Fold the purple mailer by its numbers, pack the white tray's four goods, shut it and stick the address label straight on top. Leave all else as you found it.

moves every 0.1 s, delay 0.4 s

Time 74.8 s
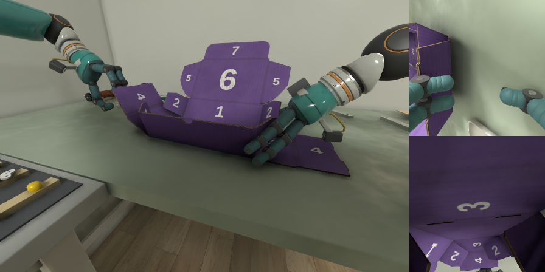C525 R526535327429566524463493408126t500398626i512601629m488601630e617490257 L440525357564571472434570528048t500533629i512468631m488468631e390475300 E513525

Rm500501499 L536493485493500484500m500499500e502516498
L534496486493500484500e506527496
L527498488494500486500e507529495
L519499491495500488500e507526495
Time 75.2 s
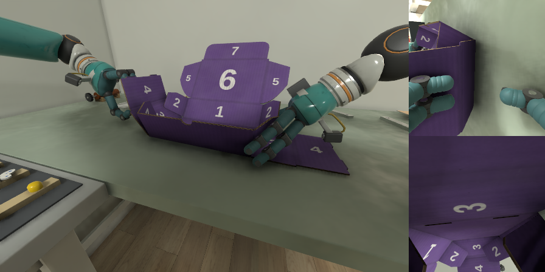C525 R526535327429566524463493407126t500398626i512601629m488602629e617490257 L455525350577555467450584522048t500533629i512468631m488469631e390482299 E513525

L512500495497500492500e506519496
L506500497499500496500e504511497
L503501498
Lm500499500
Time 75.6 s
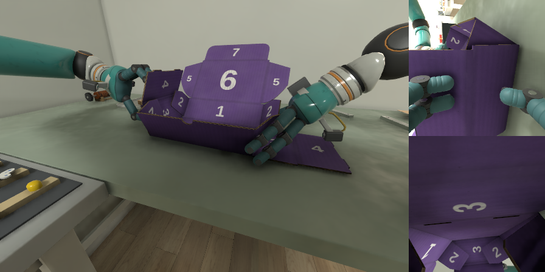C525 R526535327429566524463493407126t500398626i512601629m488602628e617490257 L470522344587532462470595513048t500533629i512468631m488468631e392491298 E513525

hold
hold
R499499503t500504504i500495503
R498497506501500499500t500512510i500487508
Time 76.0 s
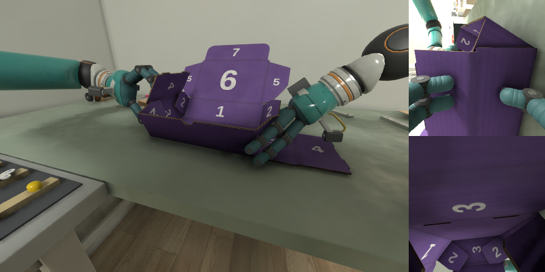C525 R526535327429566524463493407126t500398626i512601629m488602629e617490257 L473522342589524461478597510048t500533629i512468630m488468631e394497296 E513525

R499496506502500499500t500500499i500487508
R499496504502500499500t500497497i500488508
R500496502502500499500t500505504i500500499m500496503 L501500500
R501496500502500499500t500518512i500494503m500489509
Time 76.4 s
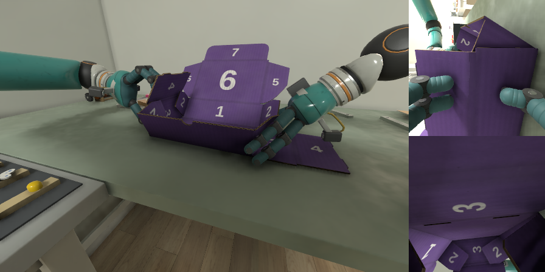C525 R526535327429566524463493407126t500400627i512598631m488602629e616490257 L473522342589524461478597510049t500533629i512468630m488468630e394497296 E513525

R502496499t500528516i500485506m500481513 Lm500500501
R500496498501500499500t500528513i500482508m500479513
R499496498t500525510i500482506m500478511 Lt500500501
R499496499502499500500t500522509i500481506m500480509
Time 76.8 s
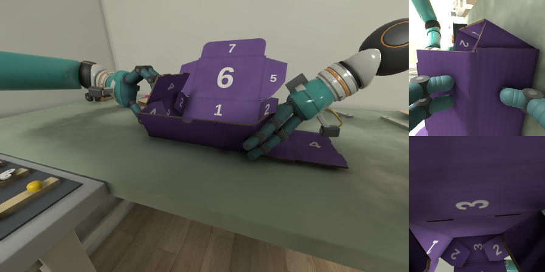C525 R526533329430567526463497407126t500402629i512587638m488601629e616489258 L473522342589524461478597510049t500533629i512468630m488468630e394497296 E513525

R499496499t500526510i500475508m500475509
R499497498501500500500t500518507i500484506m500485506 Lm500501500
Rt500511505i500490505m500491504 Lt500500502
Rt500506503i500494503m500495502
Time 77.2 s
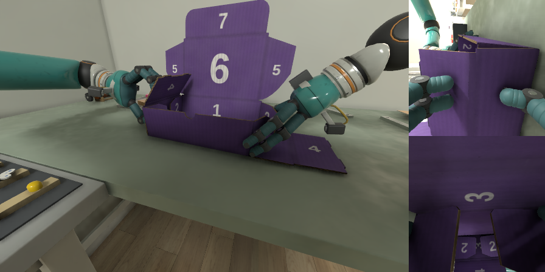C525 R527532328431567527463499407126t500421640i512575643m488587639e617488257 L473522343589525462477597510048t500533629i512468630m488468631e394497296 E513525

R498500500t500503502i500497502m500498501
R498501500t500502502i500500501m500499501
Rt500501501i500502500m500500501
R498501500t500501500i500503499m500500501
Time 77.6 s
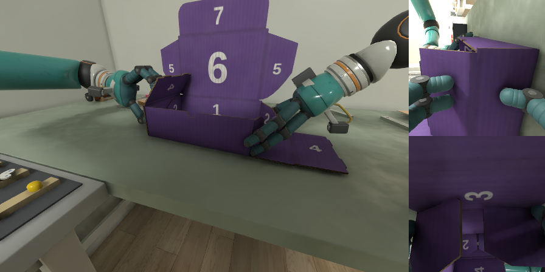C525 R528531328431567528463500407126t500421642i512571646m488583640e618487256 L473522343589525462477597510048t500533629i512468631m488468631e394497296 E513525

Rt500504502i500499501m500495503
Ri500499501m500495503
Rt500503502
Lm500501499
